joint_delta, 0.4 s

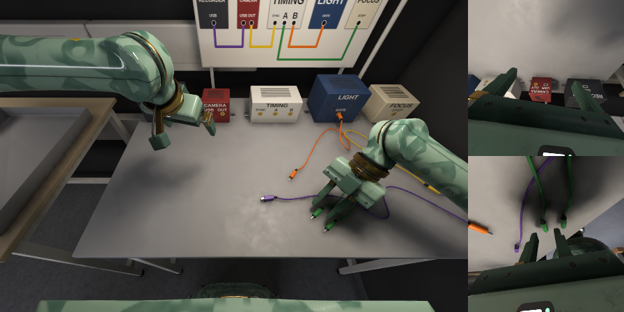R joints 36 59 -33 123 134 -117 -36, 332 -226 38, -30 42 -86, -81 -59 -1, 32. L joints 113 38 -99 121 101 -89 97, 496 112 158, 41 -10 -90, 26 97 1, 110. Torso joints 285. Base. Head 0 52. Camera 163 0 463, 61 0 -79, 0 -100 0

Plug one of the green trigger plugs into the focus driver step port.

R488492496499476507500500 B500500500
